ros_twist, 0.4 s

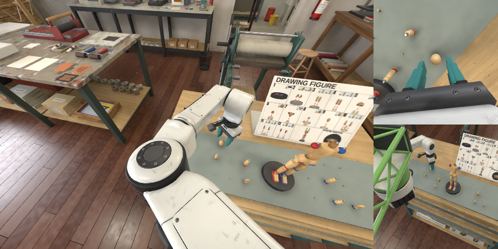R 833 18 909, 0 0 -100, 86 52 0, 47. Base. Camera 517 194 1422, 62 -1 -79, -1 -100 0

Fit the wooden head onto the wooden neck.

twist: {linear: {x: 0.000, y: 0.000, z: -0.044}, angular: {x: 0.00, y: 0.00, z: 0.00}}
gripper: {position: 0.047}
cmd_vel: {linear: {x: 0.000, y: 0.000}, angular: {z: 0.000}}
